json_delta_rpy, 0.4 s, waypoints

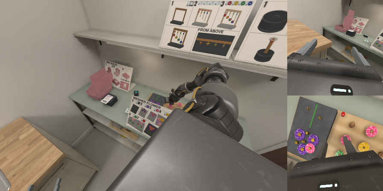R 346 -698 88, 34 -31 -88, -67 -74 0, 51. L 489 256 162, 81 -58 -7, -58 -81 -5, 110. Base. Head -48 45. Camera 104 -61 823, 47 -53 -71, -74 -67 0

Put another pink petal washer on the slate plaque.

{"right": {"position": {"x": -25.9, "y": -28.0, "z": -25.7}, "rotation": {"roll": -0.7, "pitch": -0.8, "yaw": -4.8}}, "left": {"position": {"x": 0.3, "y": 0.2, "z": -0.2}}, "base": {"forward": 0.1, "left": 0.0, "turn_left": 0.0}}
